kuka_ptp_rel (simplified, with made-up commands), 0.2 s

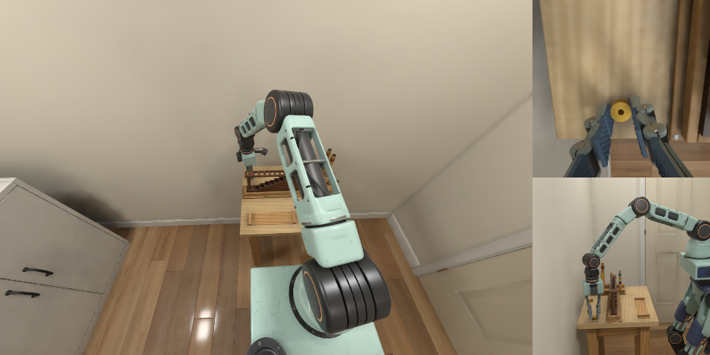R joints -9 64 15 74 -20 44 -73, 603 182 24, 1 -1 -100, -97 -23 -1, 23. Torso joints 410. Base. Camera -5 131 760, 62 -4 -78, -6 -100 0

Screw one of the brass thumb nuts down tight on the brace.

GRIP(16.8)
